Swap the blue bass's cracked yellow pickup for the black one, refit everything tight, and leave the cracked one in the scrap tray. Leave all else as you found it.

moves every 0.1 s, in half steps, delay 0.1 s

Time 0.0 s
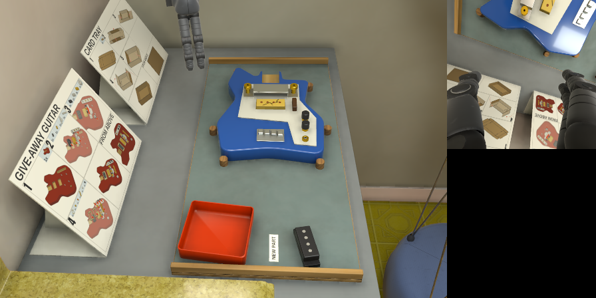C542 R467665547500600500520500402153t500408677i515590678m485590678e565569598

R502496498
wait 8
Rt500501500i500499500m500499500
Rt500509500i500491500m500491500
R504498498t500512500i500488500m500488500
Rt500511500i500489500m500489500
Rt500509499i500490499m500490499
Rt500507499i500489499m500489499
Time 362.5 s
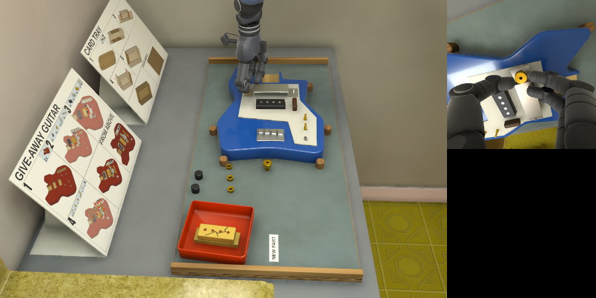C542 R508706555500600500527500596020t500478659i515520661m485520660e612576549

R502496498500470500500t500501500m500495500
R502496500500490500500t500499500m500495500
R502496498500498500500t500499499i500499499m500495500
Rm500495500
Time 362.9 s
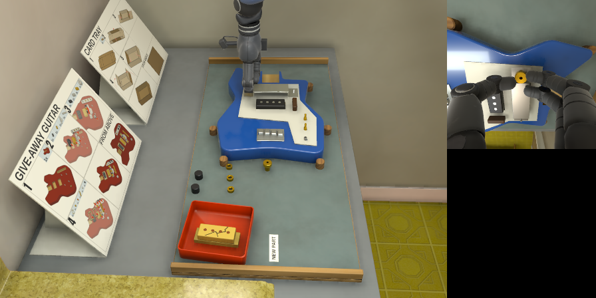C542 R508706555500600500514500599014t500479659i515517661m485514660e612577549

Rm500495500
Rm500495500
Rt500502499i500498499m500499499
Rt500505498i500496498m500499498
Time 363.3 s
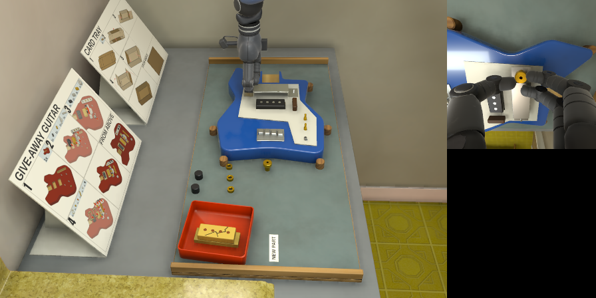C542 R508706555500600500514500599011t500479658i515517661m485509659e612576549

Rt500507497i500494497m500498497
R502496496t500506498i500495498m500499499
Ri500493497m500498499
Rt500506497
Ri500492497m500498500
R502498498500506500500t500506497e497522514
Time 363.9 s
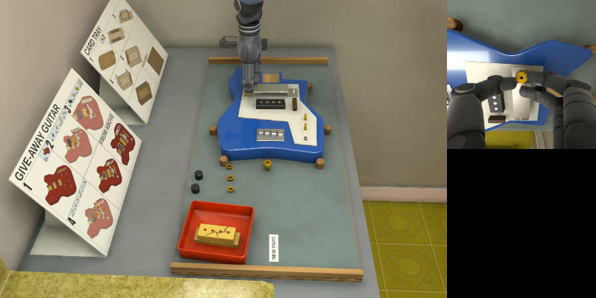C542 R508706555500600500514500599009t500481659i515518661m485506658e612576549

R502498496500516500500e499530520
R500498496500542500500t500507497i500491496
R500498492500576500500
R498498492502596500500
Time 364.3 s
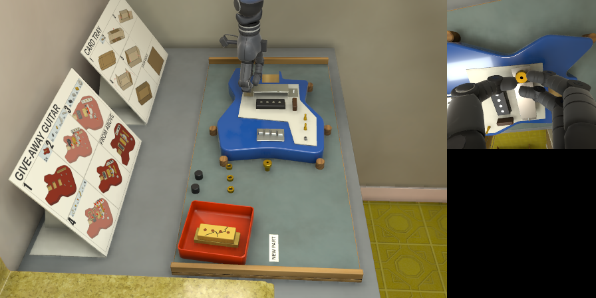C542 R508706554500600500544500590009t500481659i515518661m485506658e613582554

R498498494502602498500
R496498494500602498500
R496498494500602500500e493534514
R496500496502600500500
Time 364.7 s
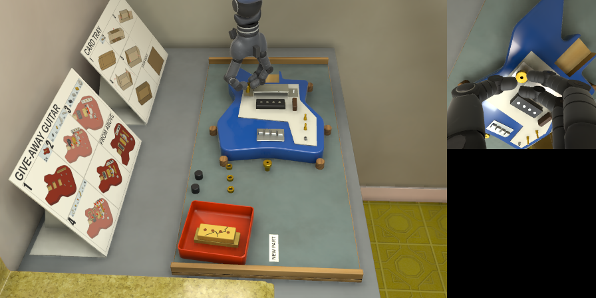C542 R507705553500600500597500525008t500481659i515518662m485506658e613589557

R496500498502598500500
R496500498500598500500
R496500500500598500500e490530507
R496500500500596500500
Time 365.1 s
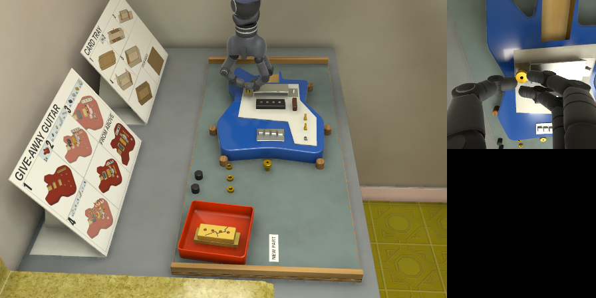C542 R505706554500600500588500453008t500481659i515518662m485506658e613594560

R498498500500598500500
R498500502500598500500
R498500502500598498500e488528503
R500500502500598498500
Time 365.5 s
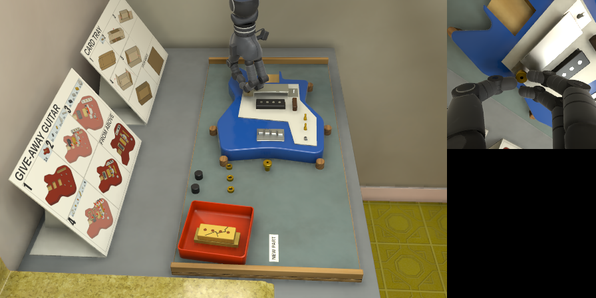C542 R505706554500600500543500410008t500481659i515518662m485506658e612600562

R500500502500598500500
R502500502502598500500e496524506
R504500502502598500500
R504500500500598500500
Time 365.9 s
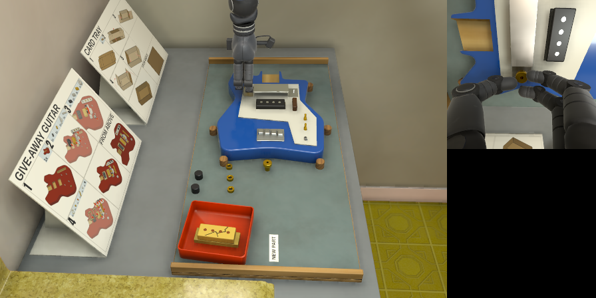C542 R505706556500600501471500404008t500481659i515518661m485506658e612604563

R504500500500598500500
R506500500500598500500e496524506
R506498498500598500500
R506498498500596500500e500512504
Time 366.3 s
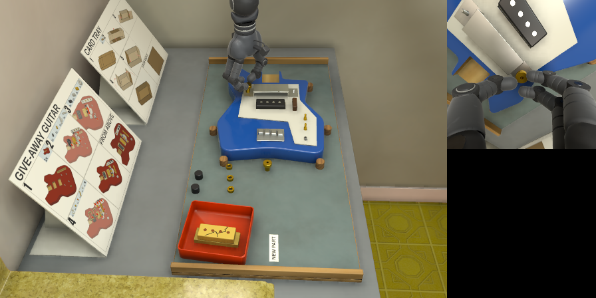C542 R506706557500600500414500449008t500481659i515518661m485506658e613609565

R506500498500594500500t500506497i500492496e496504500
R504498496500574500500t500503499i500496499e494494496
R504498496500546500500t500499500i500501500e496486494
R502498496500514500500t500498500i500502500m500502500
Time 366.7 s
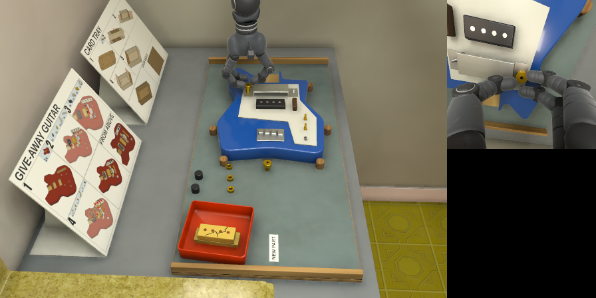C542 R506706557500600500400500501008t500481659i515518662m485506658e614606565

R500500496500488500500t500496500i500504500m500504500e492508498
R498498496500454500500t500495500i500505500m500508501
R496496496500422500500t500497499i500503499m500513501
R496494496500406500500t500500499i500501499m500511502
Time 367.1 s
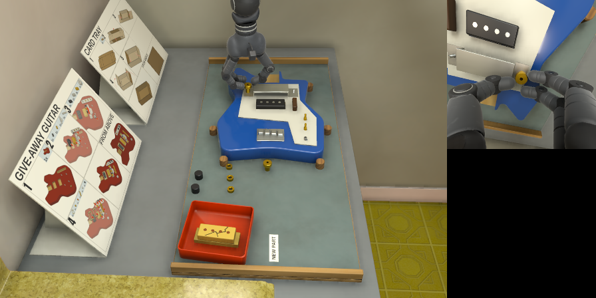C542 R506706557500600500404500470019t500476659i515522661m485513659e613606564

R496496494500402502500i500499499m500508501e493482490
R496496492500402502500t500501500
R498496492500402500500
R498498492500404500500e491484487
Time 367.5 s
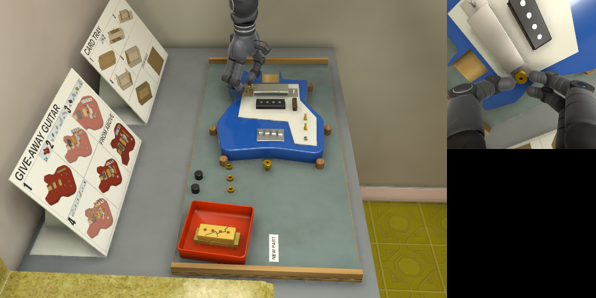C542 R505706556500600500450500414021t500477658i515521660m485520660e612601562

R498496492500402502500e493480488
R500494492500402502500e495480488
R504496492500402500500e493482488
R504496492500400500500e495482488
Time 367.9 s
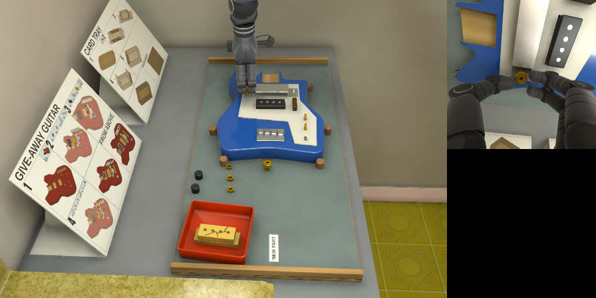C542 R505706555500600500530500405021t500477659i515521660m485521660e612595560

R504498492500398500500e495480488
R504496492500398500500e497480488
R506494492500398502500e497474486
R508496494498398500500
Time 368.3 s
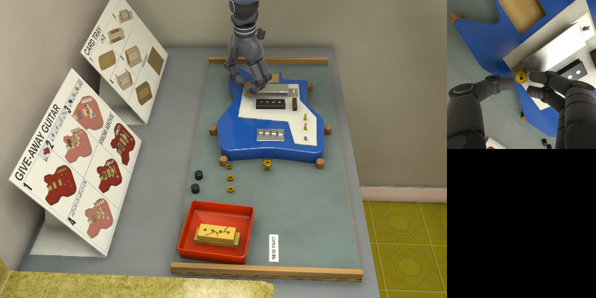C542 R505706554500600500583500445021t500477659i515521660m485521660e612589557

R508494496498398500500
R506496498500398502500
R508496498500398502500e497472482
R510498499500398500500
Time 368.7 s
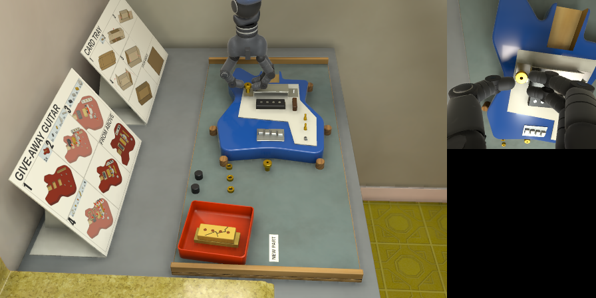C542 R507706553500600500598500519021t500477659i515521660m485521660e612583553

R508496500500400500500
R506496502500398500500
R504494504498400500500
R506496504498404500500e496498496
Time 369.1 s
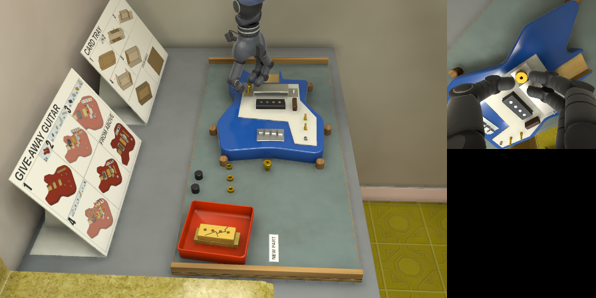C542 R508706554501600500550500587021t500477659i515521660m485521660e611576549

R504496502500412502500t500505500i500495499m500496500e500510506
R504498500500440502500e498514508
R502496498500470500500t500505500i500495500m500496501
R502496498500490500500t500499499i500499500m500496500
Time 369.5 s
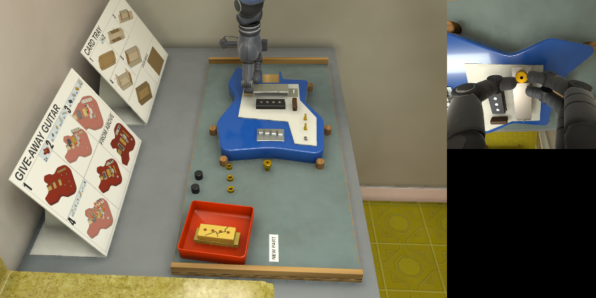C542 R508706555500600500514500599015t500480659i515518661m485517660e612576549

R500498498t500499499m500495500e494514506
Ri500500499m500495500
Rt500499500m500495500
Rm500495500
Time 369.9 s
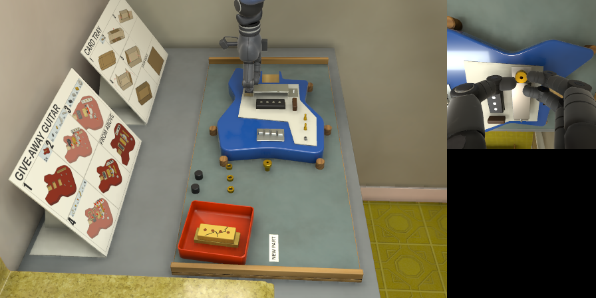C542 R508706555500600500514500599013t500479658i515518660m485512660e612577550

Rm500495500
R502494498500502500500t500502500i500499500m500500499
R500496498500510500500t500505499i500496499m500499499e495520510
R500496496500524500500t500508497i500494498m500498498e497528516
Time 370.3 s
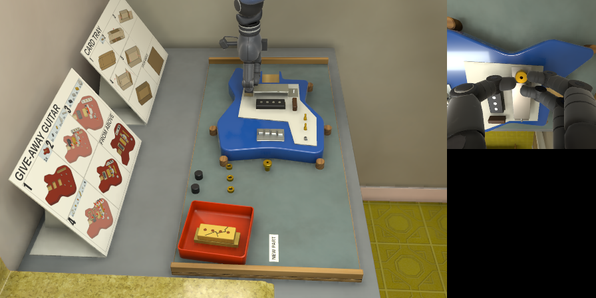C542 R508706555500600500519500598011t500480659i515518660m485509659e613578551

R500498494502556500500m500497498
R498500492502586500500i500493497m500497498
R496500494500600500500m500498499
R496500494500602500500
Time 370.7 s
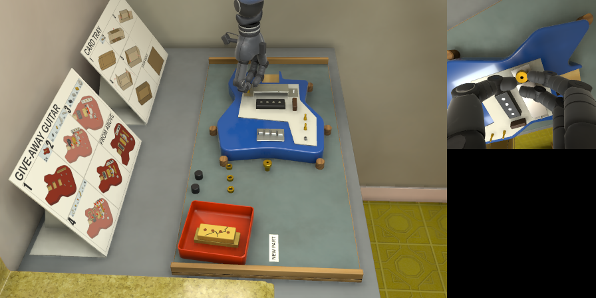C542 R508706554500600500573501568009t500481659i515519660m485506657e614585555

R496500494500604498500e491534512
R494500496500604498500
R496498496502602498500
R496498498502604500500
